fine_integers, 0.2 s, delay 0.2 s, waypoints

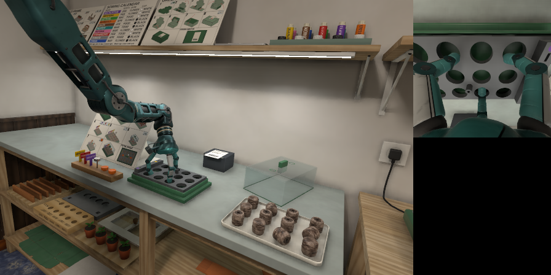R 516 -26 46, 0 0 -100, 50 86 0, 90, tips 0 -54 153, 45 26 152, -46 27 152. Base. Camera -162 -598 421, 84 49 -24, 51 -85 7
51642,-2599,4602,8173,30306,58,8975,0,-5431,15251,4509,2603,15223,-4603,2658,15225,0,0,0

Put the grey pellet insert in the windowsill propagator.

51676,-2599,3900,8304,30263,63,7467,0,-4517,15171,1811,2005,14723,-1903,1758,14725,55,0,4
